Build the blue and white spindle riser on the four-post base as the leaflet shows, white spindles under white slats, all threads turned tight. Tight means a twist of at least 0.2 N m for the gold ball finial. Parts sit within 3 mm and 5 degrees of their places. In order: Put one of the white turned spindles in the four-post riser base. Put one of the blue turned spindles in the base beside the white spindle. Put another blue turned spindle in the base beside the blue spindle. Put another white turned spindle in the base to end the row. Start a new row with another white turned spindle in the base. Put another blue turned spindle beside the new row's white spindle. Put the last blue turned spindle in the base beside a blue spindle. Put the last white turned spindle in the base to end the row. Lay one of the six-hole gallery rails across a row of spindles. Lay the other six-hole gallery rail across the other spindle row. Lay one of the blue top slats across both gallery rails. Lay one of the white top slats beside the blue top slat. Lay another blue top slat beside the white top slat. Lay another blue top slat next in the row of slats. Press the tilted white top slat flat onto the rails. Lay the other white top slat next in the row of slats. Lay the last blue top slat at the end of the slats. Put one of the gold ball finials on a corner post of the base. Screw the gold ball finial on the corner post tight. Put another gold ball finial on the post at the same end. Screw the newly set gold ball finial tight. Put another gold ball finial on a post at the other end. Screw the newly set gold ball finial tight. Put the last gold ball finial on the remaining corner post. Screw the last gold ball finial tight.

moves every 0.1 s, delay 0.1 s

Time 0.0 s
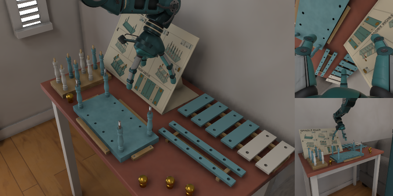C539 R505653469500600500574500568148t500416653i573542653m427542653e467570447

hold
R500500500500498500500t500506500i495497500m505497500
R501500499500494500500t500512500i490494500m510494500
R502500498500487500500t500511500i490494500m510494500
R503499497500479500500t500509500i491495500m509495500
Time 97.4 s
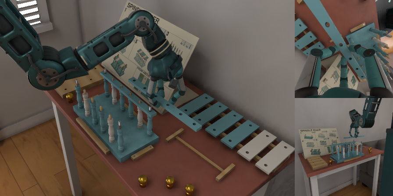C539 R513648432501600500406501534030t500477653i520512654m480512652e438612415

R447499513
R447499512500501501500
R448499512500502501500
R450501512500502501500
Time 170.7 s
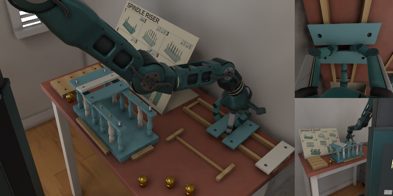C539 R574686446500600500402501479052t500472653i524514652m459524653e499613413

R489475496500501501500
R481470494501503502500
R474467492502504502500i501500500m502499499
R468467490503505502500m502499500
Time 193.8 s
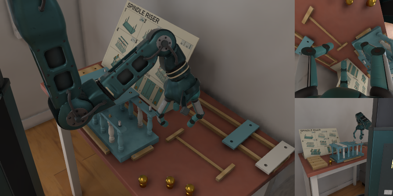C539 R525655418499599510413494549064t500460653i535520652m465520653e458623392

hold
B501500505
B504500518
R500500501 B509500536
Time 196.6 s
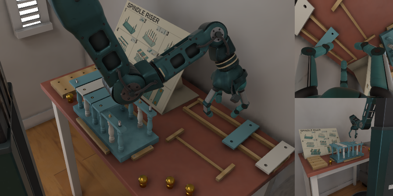C539 R565657430499600505416496554064t500460653i535520652m465520653e492616410

R546501482498511499500
R546501483498511499500
R546502483498511499500
R544502483498511499500
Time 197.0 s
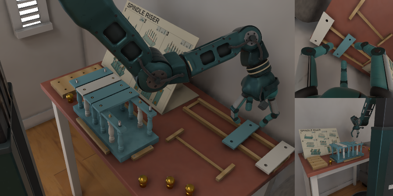C539 R585657422499600503426498567064t500460653i535520652m465520653e509606412

R539501485498510499500
R532501488498508500500
R523500492499505500500
R513500495499503499500
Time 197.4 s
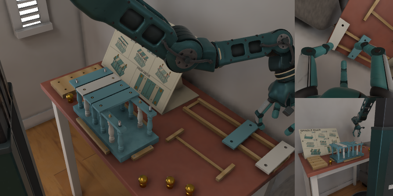C539 R599658416499600501435499576064t500460653i535520652m465520653e524592413

R505500497
hold
hold
hold
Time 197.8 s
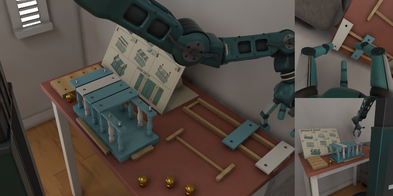C539 R600658416500600500436500577064t500460653i535520652m465520653e526591413

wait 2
R500502501
R500508500e501507500
R500516500e500516500
R500523500e501520500
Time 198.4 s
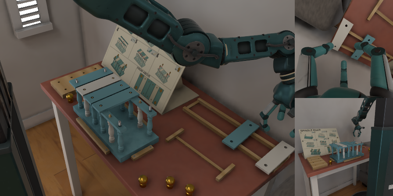C539 R600661416500600500436500577064t500460653i535520652m465520653e526594413

R501526500e501519500
R501524500e501520500
R500521500e500522500
R500520500e500522500
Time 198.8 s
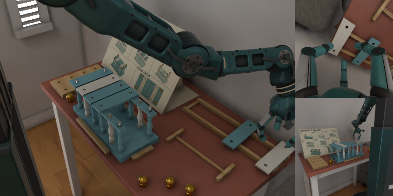C539 R600671416500600500436500577064t500460653i535520652m465520653e526603413

R500521500e500522500
R500519500e500522500
R500515500e498523499
Re499514499
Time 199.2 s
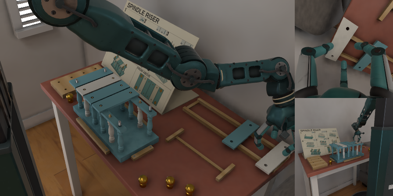C539 R600680416500600500436500577064t500460653i535520652m465520653e526612413

hold
hold
hold
hold
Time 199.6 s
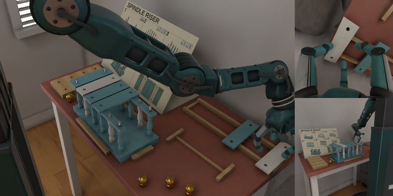C539 R600680416500600500436500577064t500460653i535520652m465520653e526613413

Rt500493500i496498500m504498500
hold
Rt500493500i497498501
Rt500495499i497498500m504498500
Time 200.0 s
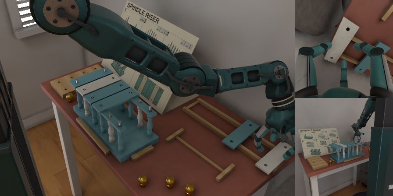C539 R600681416500600500436500577064t500453653i532518653m468519653e526613413

Rt500497500i497498500m504498500
Rt500498500i496498500
Ri496498500m504498500
Ri496498500m504498500
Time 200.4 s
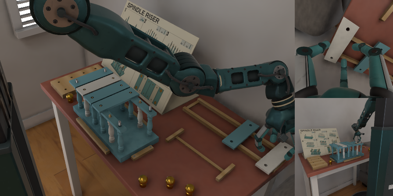C539 R600681416500600500436500577060t500450653i528516653m472516653e526613413

hold
hold
hold
R500503500
R500507500500499500500
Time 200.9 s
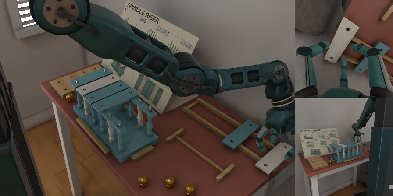C539 R600681416500600500436500577056t500450653i525515653m475515653e526613413

R501511500
R501513500
R500512500
R500509500
